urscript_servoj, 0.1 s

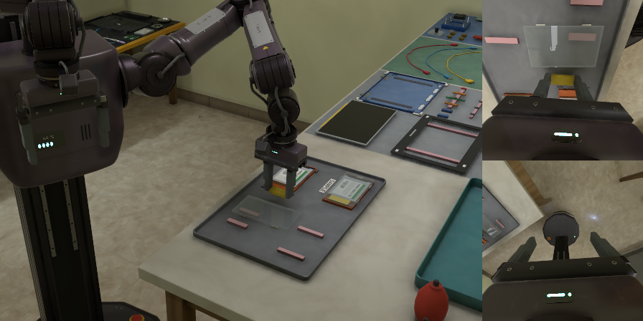R joints 162 15 -119 100 -76 67 165, 382 -51 308, 0 0 -100, 0 -100 0, 110. L joints 17 116 -22 126 -72 18 -127, 326 421 46, 0 0 -100, -92 -39 0, 46. Torso joints 629. Base. Camera 1278 -265 785, -74 45 -49, 52 86 1
servoj([2.8264, 0.2535, -2.0724, 1.7387, -1.3307, 1.1611, 2.8729]) # right
rq_move(0) # right
servoj([0.3010, 2.0166, -0.3852, 2.2012, -1.2613, 0.3073, -2.2102]) # left
rq_move(148) # left
set_torso([0.629])
set_base([0.000, 0.000, 0.0000])

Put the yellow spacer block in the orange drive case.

servoj([2.8258, 0.2509, -2.0723, 1.7369, -1.3305, 1.1607, 2.8734]) # right
servoj([0.4510, 2.1635, -0.6484, 2.2517, -1.1300, 0.3314, -2.2539]) # left
rq_move(159) # left
set_base([0.000, 0.000, 0.0002])
